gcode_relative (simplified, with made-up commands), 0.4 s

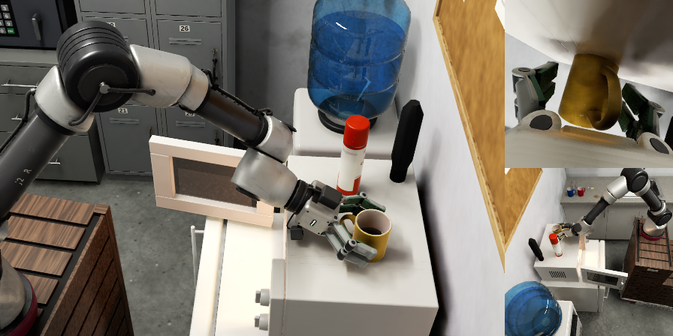R 956 155 998, 92 -7 -38, 8 100 -1, 99. Camera 882 -700 1936, -13 72 -68, 98 20 2

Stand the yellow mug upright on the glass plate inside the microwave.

G91 G1 X0.0 Y0.0 Z0.0 A0.0 B0.1 C0.0 S59.5
